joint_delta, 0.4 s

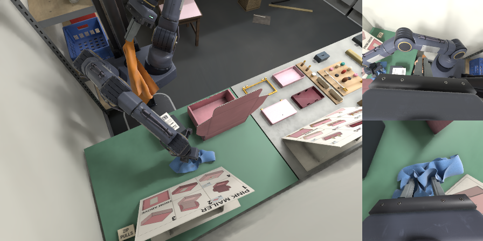R joints -22 79 -3 43 -5 56 -119, 638 85 843, 8 24 -97, 61 75 24, 44. L joints -35 -14 7 101 15 70 -41, 256 12 1300, 13 -70 -70, -98 -18 0, 2. Torso joints 530. Base. Camera 859 -40 1754, -42 16 -89, 41 91 -3

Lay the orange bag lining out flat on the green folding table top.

R503451508525506528507501 L485524493473480545408502 B500500500
